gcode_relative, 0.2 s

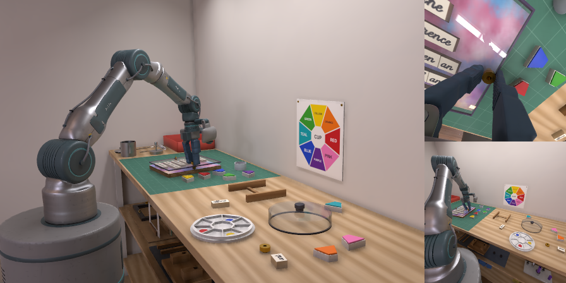R 591 298 51, 3 -10 -99, 27 -96 11, 24. Base. Camera -107 -1209 414, 45 88 -16, 89 -46 -3

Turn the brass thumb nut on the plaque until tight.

G91 G1 X-2.7 Y-0.6 Z0.0 A-0.1 B0.1 C-12.4 S15.3
